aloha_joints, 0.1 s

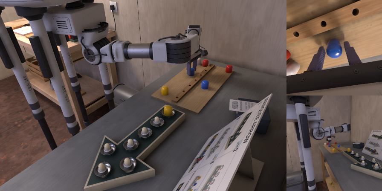R joints 1 95 -96 103 -86 83 -61, 560 387 35, 0 0 -100, -29 -96 0, 47. Torso joints 611. Base. Camera 831 -654 597, -42 72 -56, 89 46 -7
[0.017, 1.664, -1.678, 1.804, -1.504, 1.443, -1.069, 0.43, 0.611, 0.000, 0.000, 0.000]

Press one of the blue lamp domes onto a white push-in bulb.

[0.017, 1.664, -1.677, 1.804, -1.504, 1.443, -1.069, 0.06, 0.611, 0.000, 0.000, 0.000]
